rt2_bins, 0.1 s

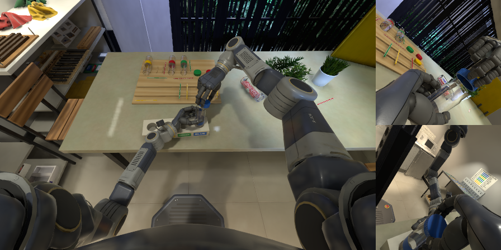R 520 -74 202, -27 27 -93, -65 65 38, 43, tips 17 17 124, 24 75 125, 6 76 125, -10 43 56, -22 42 51. L 507 -56 120, 7 -100 -1, -100 -7 -3, 40, tips 16 -18 124, 21 -73 125, 4 -73 125, -12 -74 121, -28 -88 110. Base. Head 0 57. Camera 103 0 669, 54 0 -84, 0 -100 0

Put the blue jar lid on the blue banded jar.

0 127 129 127 128 128 128 179 127 128 129 128 128 128 128 128 128 128 128 128 128 128 128 128 128 128 128 128 128 188 128 128 128 128 128 128 128 128 128 128 128 128 128 128 128 128 128 128 128 128
